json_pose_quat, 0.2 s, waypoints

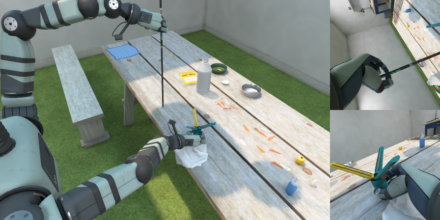R 717 74 811, 70 60 -39, 65 -76 0, 30, tips 13 16 104, 18 59 105, 3 59 105, -11 55 102. L 626 216 1270, 72 38 -57, -51 86 -7, 0, tips 15 -27 91, 17 -42 91, 5 -37 57, -9 -35 50. Camera 264 -516 1571, 33 69 -64, 89 -46 -3
{"right": {"position": [0.717, 0.074, 0.811], "rotation": [0.191, -0.784, -0.288, -0.516], "gripper": 0.030, "thumb": [0.013, 0.016, 0.104], "index": [0.018, 0.059, 0.105], "middle": [0.003, 0.059, 0.105], "ring": [-0.011, 0.055, 0.102]}, "left": {"position": [0.626, 0.216, 1.270], "rotation": [0.453, -0.251, 0.850, 0.091], "gripper": 0.000, "thumb": [0.015, -0.027, 0.091], "index": [0.017, -0.042, 0.091], "middle": [0.005, -0.037, 0.057], "ring": [-0.009, -0.035, 0.050]}}

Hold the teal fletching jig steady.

{"right": {"position": [0.717, 0.074, 0.809], "rotation": [0.192, -0.784, -0.288, -0.515], "gripper": 0.016, "thumb": [0.014, 0.028, 0.102], "index": [0.018, 0.052, 0.104], "middle": [0.003, 0.056, 0.104], "ring": [-0.010, 0.053, 0.102]}, "left": {"position": [0.627, 0.215, 1.275], "rotation": [0.453, -0.252, 0.851, 0.090], "thumb": [0.015, -0.030, 0.090], "index": [0.017, -0.038, 0.089], "middle": [0.005, -0.037, 0.056]}}
